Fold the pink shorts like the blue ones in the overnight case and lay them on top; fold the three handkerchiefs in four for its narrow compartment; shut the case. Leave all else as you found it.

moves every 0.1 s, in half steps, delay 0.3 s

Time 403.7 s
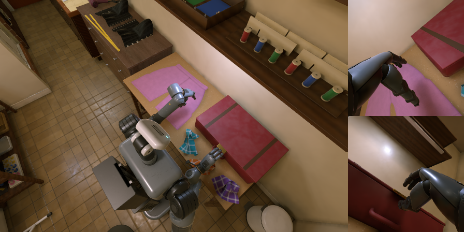C562 R569772328572542556533409526044t517517623i526577625m506577625r485577621e507755211 L524747414500600500422500438096t517513622i529394623m506393625r482393621e451765370

R503500503
R507500506
R508502507
R508502507
R508502507
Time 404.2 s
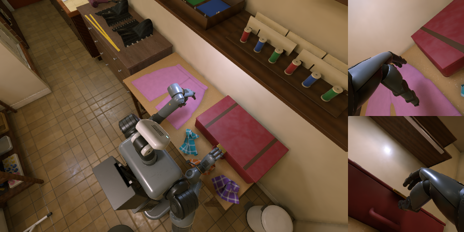C562 R569772329572542556533409526044t517517623i526577625m506577625r485577621e507755211 L524747414500600500422500438096t517513622i529394623m506393625r482393621e451765370

R508504507
R508502507
R508502507
R508502507
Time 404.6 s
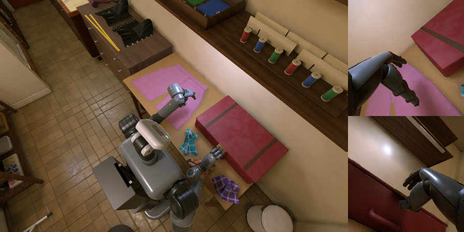C562 R571772330572542556533409526044t517517623i526577625m506577625r485577621e508757213 L524747414500600500422500438096t517513622i529394623m506393625r482393621e451765370

R508502507
R508502507
R510502507
R508502507
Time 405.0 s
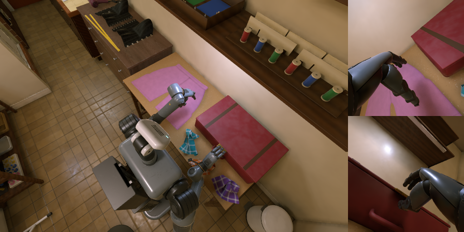C562 R573773332572542556533409526044t517517623i526577625m506577625r485577621e510758214 L524747414500600500422500438096t517513622i529394623m506393625r482393621e451765370

R509502505
R508502507
R508502507
R508502507
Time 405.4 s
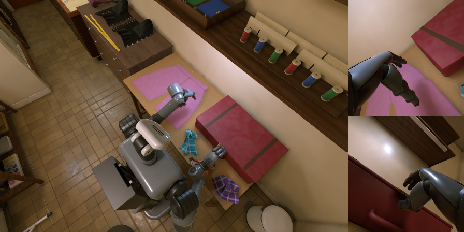C562 R575773333572542556533409526044t517517623i526577625m506577625r485577621e511759216 L524747414500600500422500438096t517513622i529394623m506393625r482393621e451765370

R508500507
R508500507
R508502507
R508502507
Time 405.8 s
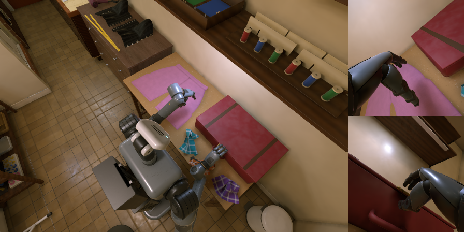C562 R577774335572542556533409526044t517517623i526577625m506577625r485577621e512760217 L524747414500600500422500438096t517513622i529394623m506393625r482393621e451765370

R508500507
hold
hold
Rm500499500r500499500
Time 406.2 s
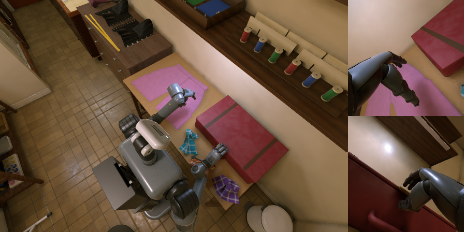C562 R579774336572542556533409526044t517517623i526577625m506577625r485577621e514761219 L524747414500600500422500438096t517513622i529394623m506393625r482393621e451765370

Rt500506500i499494500m500494500r501494500
R499502498t500512500i499488500m500488500r501488500
Ri499488500m500488500r501489500
R500500500t500501500i500499500m500499500r500494500
Rt500504499i500498499m500499499r500497500
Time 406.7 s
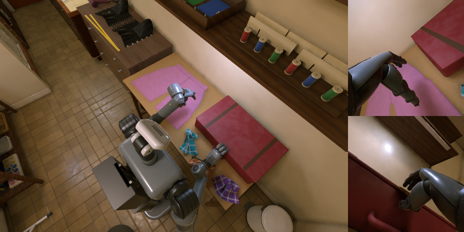C562 R579774336572542556533409526038t517519623i526574625m506574625r485573621e514761220 L524747414500600500422500438096t517513622i529394623m506393625r482393621e451765370

R500500500t501509498i500495499m500497499
Rt501510498i499493499
Rt500498501i500502500m500499500
Ri500501500r500498500
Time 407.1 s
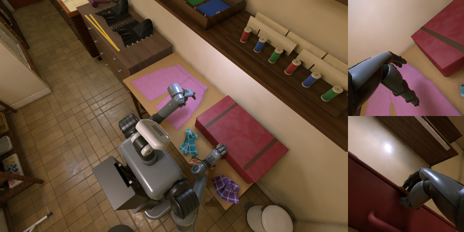C562 R579774336572542556533409526023t517527623i525566624m506567624r486565621e514761219 L524747414500600500422500438096t517513622i529394623m506393625r482393621e451765370

Rt499499501i500498500r500496500
Rt500506498i500495499m500498499
Rt501508498i500495499r500497499
Rt501507498i500494498m500496499r500496499
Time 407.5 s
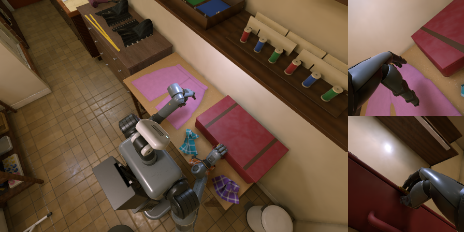C562 R579774336572542556533409526020t517529623i525566624m506565624r486563621e514761219 L524747414500600500422500438096t517513622i529394623m506393625r482393621e451765370

Ri500495499m500497500
Rr500497499
hold
Ri500495499
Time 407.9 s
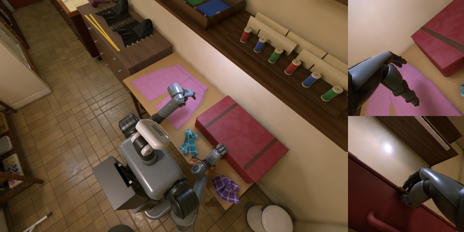C562 R579774336572542556533409526010t518537621i525563624m506563624r486561622e514761219 L524747414500600500422500438096t517513622i529394623m506393625r482393621e451765370

Rt500501500i500496499
Rt500500501
Rt500499501i500498500r500498499
Rt500498501m500499500r500499500
Rt500497501i500499500
Rt499495501i500501500m500500501r500502500
R500500500m500501500r500503499e491500502
R502496501
hold
Rt500499500
hold
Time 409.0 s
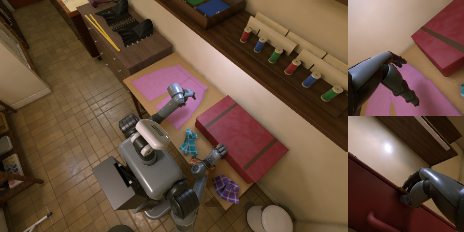C562 R579774336572542556533409526016t517532623i525564625m506564625r486563621e513761219 L524747414500600500422500438096t517513622i529394623m506393625r482393621e451765370

R500496500r500499500
R500492500
R500490500
R500488500
R500486500
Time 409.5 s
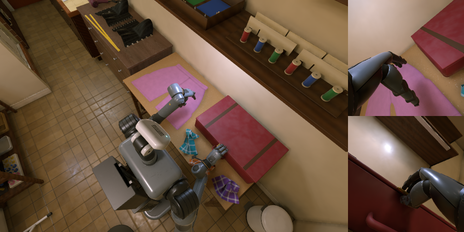C562 R580773336572542556533409526017t517530623i525564625m506564624r486564621e513761220 L524747414500600500422500438096t517513622i529394623m506393625r482393621e451765370

R500486500t500502500
R500488500
R500488500t500503500
R500486500t501504499
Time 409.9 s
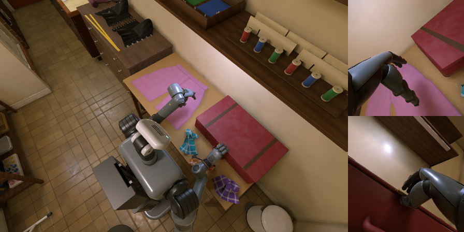C562 R580771337572542556533409526019t517528624i525564625m506564624r486564621e512761219 L524747414500600500422500438096t517513622i529394623m506393625r482393621e451765370

R502486501
R502488501t501505499
R500490500
R500494500
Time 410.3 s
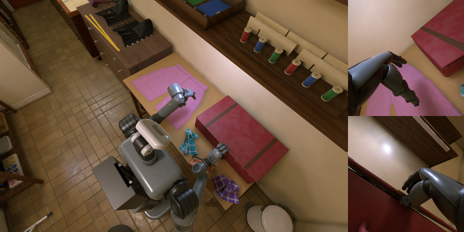C562 R580768337572542556533409526020t517528624i525564625m506564624r486564621e512761219 L524747414500600500422500438096t517513622i529394623m506393625r482393621e451765370

Rt500504499
hold
hold
R503476503
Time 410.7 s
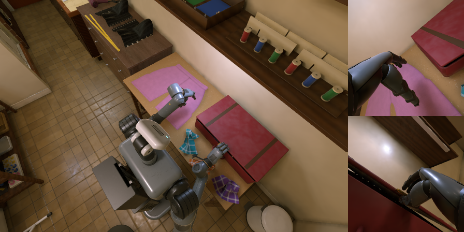C562 R580766337572542556533409526017t517530624i525564625m506564624r486564621e511761219 L524747414500600500422500438096t517513622i529394623m506393625r482393621e451765370

R507452506
R510438509e472510523
R512434510e468514532
R516428511e466518544
R521424514e471520556
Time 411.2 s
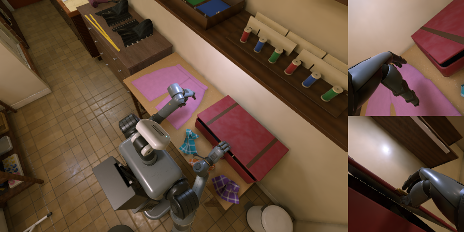C562 R581759338572542556533409526017t517530623i525564625m506564624r486563621e510761221 L524747414500600500422500438096t517513622i529394623m506393625r482393621e451765370

R524424517e485520564
R525428520e507518560
R527438520t500502500e532516547
R524452517e553510526
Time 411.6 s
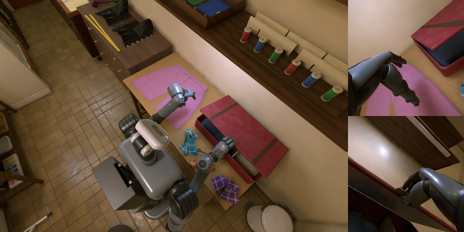C562 R584743340571542556533409526017t517531623i525564625m506564624r486563621e502765230 L523747414500600500422500438096t517513622i529394623m506393625r482393621e451765370

R513474512
hold
Rt500501500
R500500500
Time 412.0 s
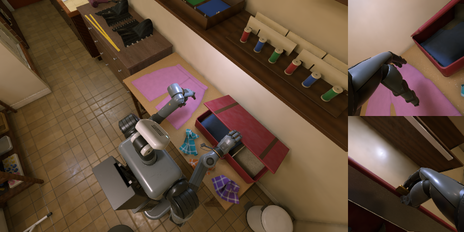C562 R589731344571542556533409526017t517531623i525564625m506564624r486563621e508768240 L524747414500600500422500438096t517513622i529394623m506393625r482393621e451765370

hold
hold
R516474509499500502500e548502508
R530448519499500504500e585502523
R538440528496500505500
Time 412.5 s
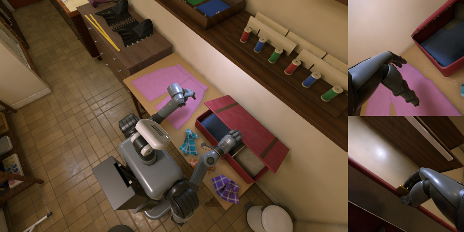C562 R589731345572542556533409526017t516530624i525564625m506564624r486563621e509769240 L524747414500600500422500438096t517513622i529394623m506393625r482393621e451765370

R541438531494500507500
R542438535491500508500
R543440538490500512500t501503499
R547444539490500514500
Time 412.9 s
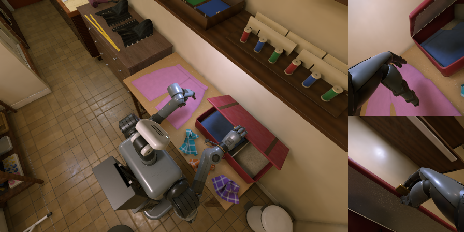C562 R595722348571544555535410527018t517530624i525564625m506564624r486563621e524769245 L524747414500600500422500438096t517513622i529394623m506393625r482393621e451765370

R549446539490500512500e585458564
R550448542490500512500
R554452543490500512500
R556456545490500512500t501501500
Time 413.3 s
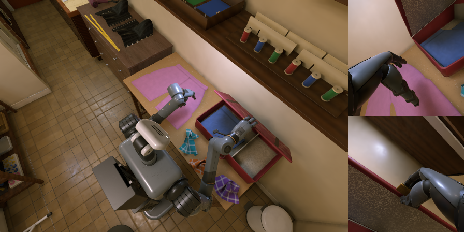C562 R605709356567554552543416533017t517530623i525564625m506564624r486563621e544763259 L524747414500600500422500438096t517513622i529394623m506393625r482393621e451765370

R556460545490500512500
R554466543492500512500
R553472540493500510500
R551476540493500510500t500501500
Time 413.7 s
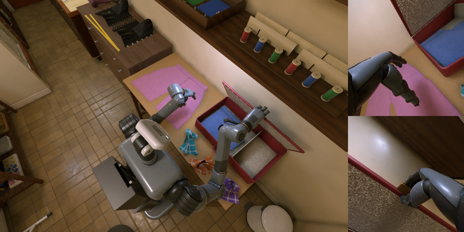C562 R617699365561564547550423539016t517531623i525564625m506564624r486563621e559752274 L524747414500600500422500438096t517513622i529394623m506393625r482393621e451765370

R551480540493500510500
R548482537493500508500
R542486533494500507500
R537490530496500505500t500500499
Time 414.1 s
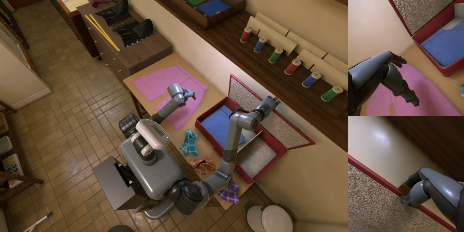C562 R629693375555572543557431544017t517531623i525564625m506564624r486563621e567739285 L524747414500600500422500438096t517513622i529394623m506393625r482393621e451765370

R531492524496500505500t500499500
R519496514
hold
hold
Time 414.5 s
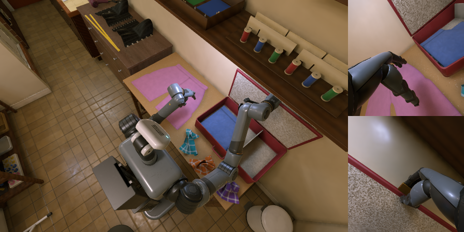C562 R638690382550577539561437547017t517531623i525564625m506564624r486563621e571729292 L524747414500600500422500438096t517513622i529394623m506393625r482393621e451765370

hold
hold
hold
R503498503
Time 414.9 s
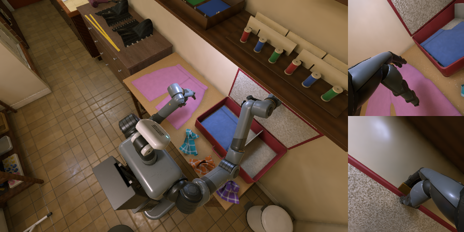C562 R641690384549578538562438548018t517530624i525564625m506564624r486563621e572726294 L524747414500600500422500438096t517513622i529394623m506393625r482393621e451765370

R507498506499500502500
R508498509
R510500509498500501500
R508498507
R508498507t500501500
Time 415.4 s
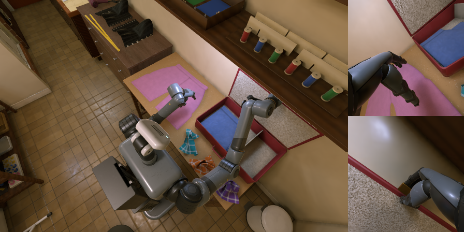C562 R641689384549579538562438548018t517529624i525564625m506564624r486563621e572725294 L524747414500600500422500438096t517513622i529394623m506393625r482393621e451765370

R508498507499500502500
R508500507
R508498507498500501500
R508498507
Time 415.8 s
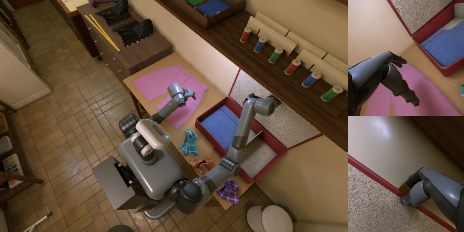C562 R643689386548579537563439549018t517529624i525564625m506564624r486563621e572723296 L524747414500600500422500438096t517513622i529394623m506393625r482393621e451765370

R508498507499500502500
R510500507
R510500509499500502500
R508500507
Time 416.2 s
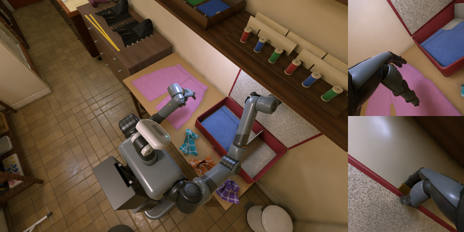C562 R645689388547581536564441550017t517530624i525564625m506564624r486563621e572720297 L524747414500600500422500438096t517513622i529394623m506393625r482393621e451765370

R508500507498500501500
R508498507
R508500507
R508500507
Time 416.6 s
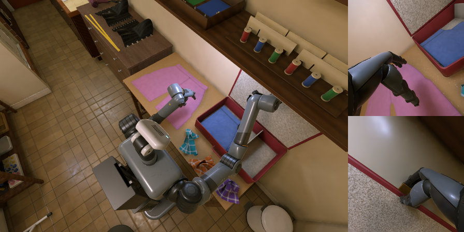C562 R647689389546582536565442550017t517530624i525564625m506564624r486563621e573717299 L524747414500600500422500438096t517513622i529394623m506393625r482393621e451765370

R508500507
R508500509
R508500509
R508500507i500499500
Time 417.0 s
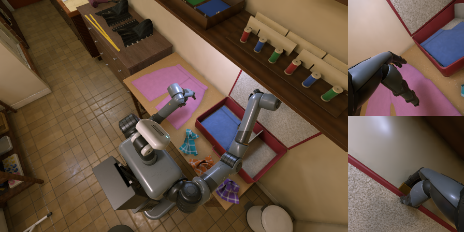C562 R649689391545582535565443550018t517530624i525564625m506564624r486564621e573715300 L524747414500600500422500438096t517513622i529394623m506393625r482393621e451765370

R508500507
R508500507
hold
hold
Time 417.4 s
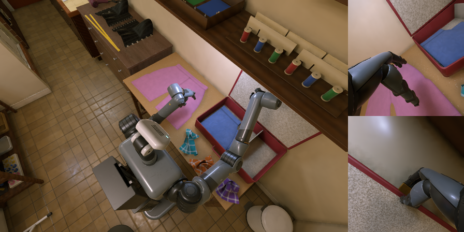C562 R651689392545582535565443550018t517530624i525564625m506564624r486564621e573713301 L524747414500600500422500438096t517513622i529394623m506393625r482393621e451765370

R500500500i500498499
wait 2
R500492500503498497500
R498486499506498493500
R498482499507500492500t500502499
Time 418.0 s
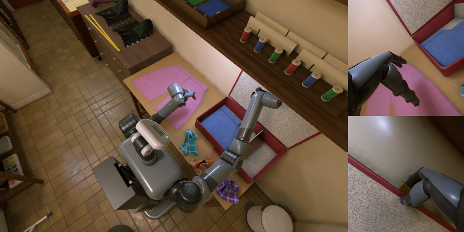C562 R653689393545582535565443550018t517530624i525564624m506564624r486564621e572711302 L524747414500600500422500438096t517513622i529394623m506393625r482393621e451765370

R499480498507500492500i500499500
R497478497509500490500
R495480496509500490500
R495482496507500490500i500500501e504510487
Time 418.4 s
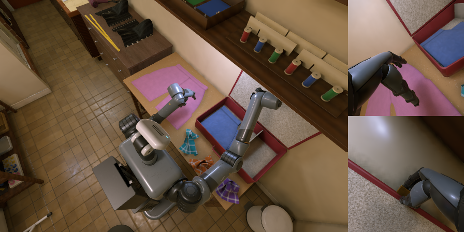C562 R652686393549579538562438549018t516529624i525563624m506564624r486564621e573712301 L524747414500600500422500438096t517513622i529394623m506393625r482393621e451765370

R494484492507500490500t500500501i500501500
R479488479507500492500t500499501i500501500
R462494466506500493500
R455496460506500495500
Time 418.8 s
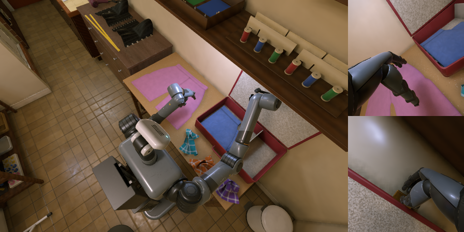C562 R652682393555572543557431545016t517531623i525563625m506564624r486564621e573714299 L524747414500600500422500438096t517513622i529394623m506393625r482393621e451765370

R452500457503500497500
R451522452496500505500
R452544451488500513500
R452554449484500518500
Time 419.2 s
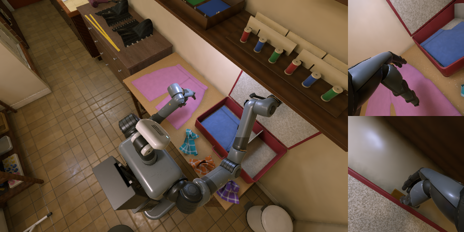C562 R644680386558567546553426542017t516530624i525563625m506564624r486564621e573723294 L524747414500600500422500438096t517513622i529394623m506393625r482393621e451765370

R451558446484500520500
R451556446484500520500m500499500
R451556446484500520500
R451556448486500519500
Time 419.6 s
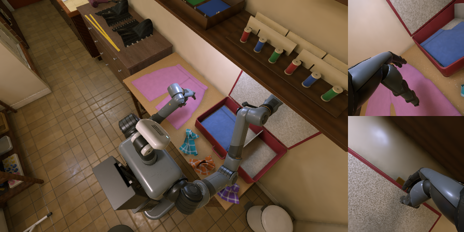C562 R633689375551576541559434547018t516530624i525563625m506564624r486564621e571733287 L524747414500600500421500438096t517513622i529394623m506393625r482393621e451765370

R452558449484500518500e486532471
R454560449484500520500e488528471
R456562450483500522500
R456564450481500522500
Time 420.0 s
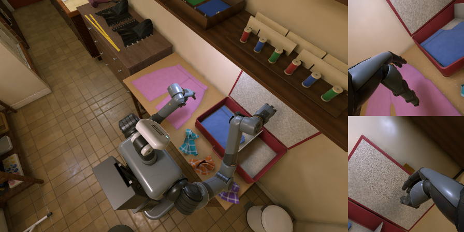C562 R621702363540585533567448553017t516530624i525563625m506563624r486564621e567741281 L524747414500600500422500438096t517513622i529394623m506393625r482393621e451765370

R458562450481500522500
R456564450483500524500
R456564450483500522500
R459564448483500522500
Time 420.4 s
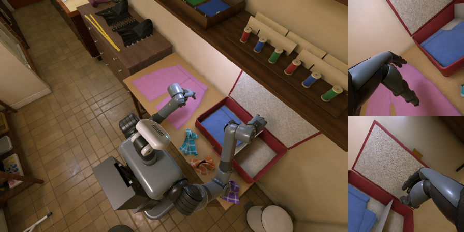C562 R611716351527594521574465558017t516530624i525563625m506563624r486564621e563748275 L524747414500600500422500438096t517513622i529394623m506393625r482393621e451765370

R458562450483500522500
R458562450481500522500
R459558455484498520500
R475536472490498512500
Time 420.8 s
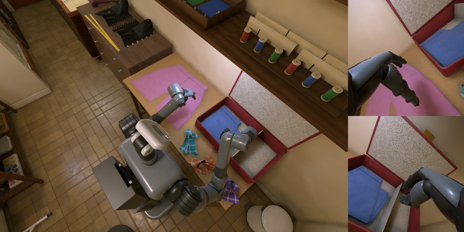C562 R602730339511599510578485561017t516530624i525563625m506563624r486564621e557755269 L524747414500600500422500438096t517513622i529394623m506393625r482393621e451765370

hold
hold
hold
hold
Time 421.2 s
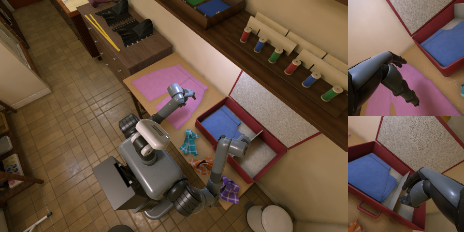C562 R594740331501600501579499562017t516530624i525563625m506563624r486564621e551760263 L524747414500600500422500438096t517513622i529394623m506393625r482393621e451765370

B500500504
B500500510
B500500518
B500500525
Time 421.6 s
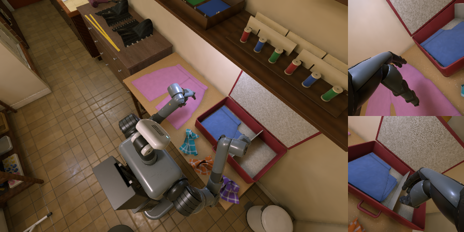C562 R594740331501600501578499562017t516530624i525563625m506563624r486564621e551760263 L524747414500600500422500438096t517513622i529394623m506393625r482393621e451765370

R497500503 L498500501 B500500532
B500500538
B500500544
B500500550
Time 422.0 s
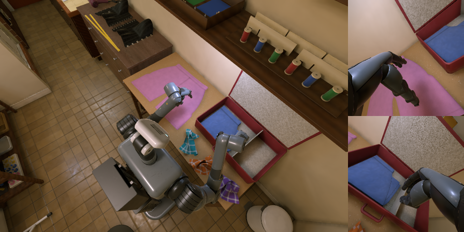C562 R592740339500600501575499566017t516530624i525563625m506563624r486564621e552759268 L516747417500600500425500433096t517513622i529394623m506393625r482393621e447765370

L498500501 B500500555
R499500502 B500500560
B500500565
B500500569
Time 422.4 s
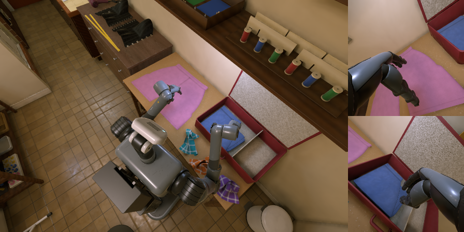C562 R583740357500600501565499576017t516530624i525563625m506563624r486564621e554760279 L497747423500600500435500424096t517513622i529394623m506393625r482393621e437765367

B500500574
B500500576
B500500580
B500500582
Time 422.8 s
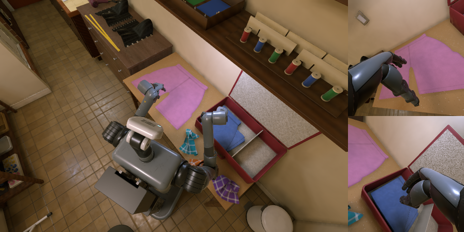C562 R567740379500600501548499588017t516530624i525563625m506563624r486564621e554759297 L469747427500600500452500412096t517513622i529394623m506393625r482393621e422765360

L498500499 B500500583
B500500584
B500500584
B500500583
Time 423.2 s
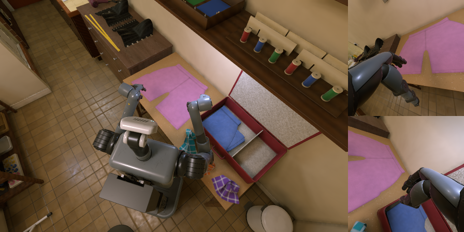C562 R542740402500600501525499597017t516530624i525563625m506563624r486564621e549759318 L435747424500600500475500403096t517513622i529394623m506393625r482393621e406765348

B500500582
B500500581
B500500580
B500500577
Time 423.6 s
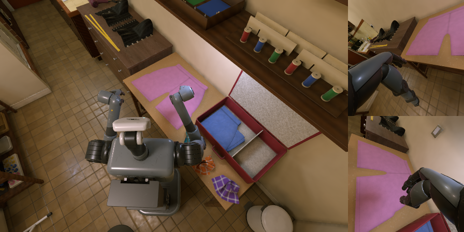C562 R511740418500600501500499600017t516530624i525563625m506563624r486564621e539759339 L402747413500600500500500400096t517513622i529394623m506393625r482393621e393765331

B500500574
B500500569
B500500564
L502498501 B500500559
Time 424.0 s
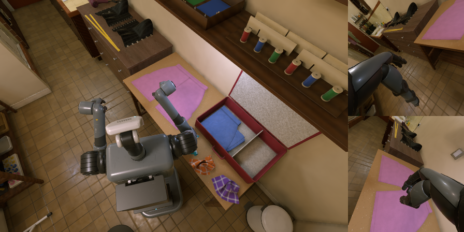C562 R479740425500600501476499597017t516530624i525563625m506563624r486564621e525759356 L374747394500600500524500403096t517513622i529394623m506393625r482393621e385765313

B500500554
L502500501 B500500549
B500500543
B500500536
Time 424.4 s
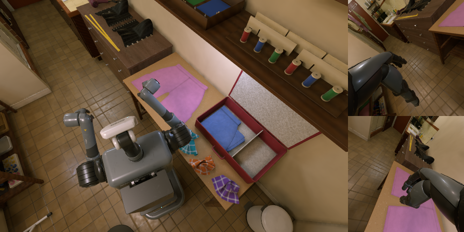C562 R452740425500600501458499591017t516530624i525563625m506563624r486564621e510759366 L356747375500600500542500409096t517513622i529394623m506393625r482393621e382765296

R502500501 B500500529
R504500501 B500500523
L501500502 B500500516
B500500509
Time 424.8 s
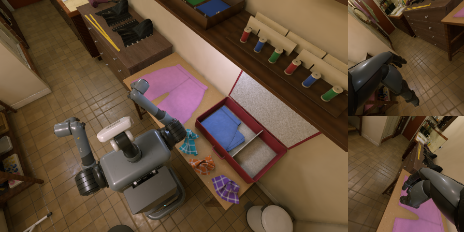C562 R435740422499600501447499585017t516530624i525563625m506563624r486564621e499759372 L346747361500600500553500415096t517513622i529394623m506393625r482393621e381765285

R502500501 B502500503
L502498501 B509500500
B520500499
B532500499
